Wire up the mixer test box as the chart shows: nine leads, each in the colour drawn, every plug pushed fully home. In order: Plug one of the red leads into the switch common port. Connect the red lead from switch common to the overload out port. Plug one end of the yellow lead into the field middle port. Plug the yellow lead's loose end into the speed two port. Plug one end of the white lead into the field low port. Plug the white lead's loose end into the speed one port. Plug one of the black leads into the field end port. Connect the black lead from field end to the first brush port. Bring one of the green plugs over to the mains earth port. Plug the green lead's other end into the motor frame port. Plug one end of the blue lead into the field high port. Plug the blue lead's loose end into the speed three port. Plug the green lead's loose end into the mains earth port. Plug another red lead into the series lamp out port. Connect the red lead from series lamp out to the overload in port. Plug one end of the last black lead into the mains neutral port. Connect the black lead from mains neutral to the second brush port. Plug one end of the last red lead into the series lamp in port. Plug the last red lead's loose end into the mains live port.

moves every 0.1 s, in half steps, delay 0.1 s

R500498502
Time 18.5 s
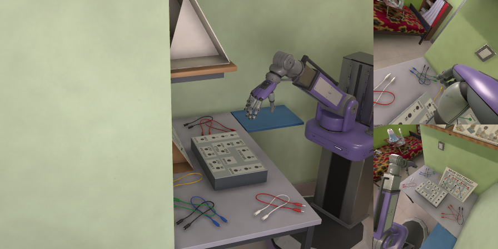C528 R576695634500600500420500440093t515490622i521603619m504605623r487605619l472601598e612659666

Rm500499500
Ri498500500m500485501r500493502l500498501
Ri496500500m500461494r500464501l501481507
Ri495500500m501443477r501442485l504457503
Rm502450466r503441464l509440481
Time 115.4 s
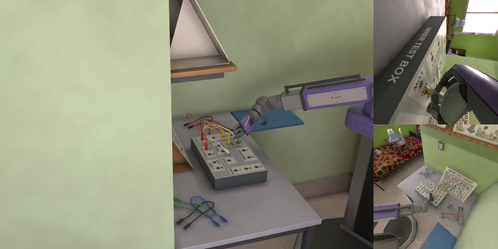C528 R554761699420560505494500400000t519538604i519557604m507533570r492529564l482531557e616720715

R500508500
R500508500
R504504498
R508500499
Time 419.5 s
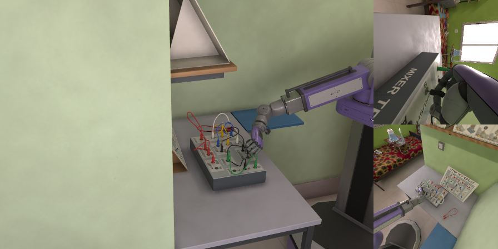C528 R566764663430568479529499404000t515538603i519558604m507532569r492528563l483531556e614719702

R506510505
R504512504
R504514504
R504514504
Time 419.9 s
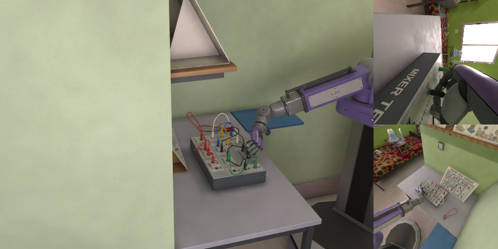C528 R566765663430568479529499404000t514538603i519558604m507532569r492528563l483531556e614720702

R504514504
R504510504
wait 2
R504506504t506515491i504484488m500500502r500500501l500500502
R504502504t505507497i502493495m500499506r500500503l500500505
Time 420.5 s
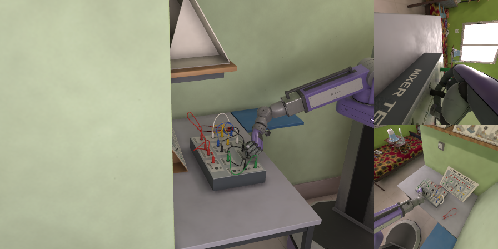C528 R566766663430568479529499404000t514538604i519558604m507532569r492528564l483530556e614720702

Rt503495500i499505500m500501512r500501508l500501511
R506500505t503492500i499509501m500504515l500501509
R515486508t503491501i498509500m499505514r499501506l500501506
R527468509m499505510r499501505
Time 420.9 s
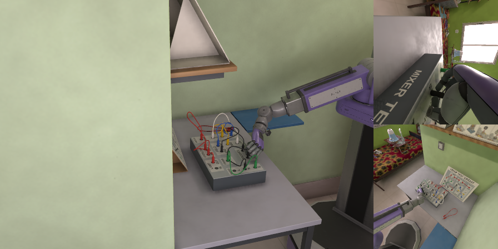C528 R568765664430568479529500404005t517530604i518566605m507535584r492529572l482531565e616719703

R539454512t501497500i500502500m500502505r499501505l500501502
R545444515m500500501l500501502
R529440511503500494500i500499500m500499499r500501502l500501504
R509440507505500487500
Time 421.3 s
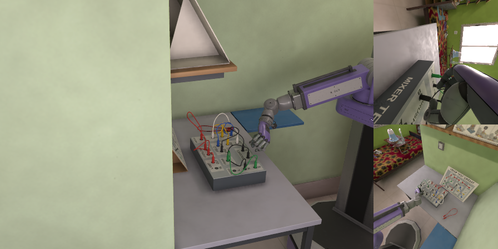C528 R576753667432570480529500404010t518528604i518568605m506536588r491531578l482532569e624710705

R493428505506500479500m500500499
R491410509507500473500
R488392517507500471500t499500500
R487384525509500471500
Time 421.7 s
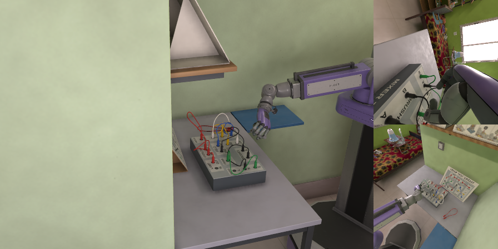C528 R575737668444581483529500404009t518528604i518568605m506536587r491531578l482532570e617692705

R484386536507500475500
R481394550506500481500
R476412572503498486500
R472430592503498490500
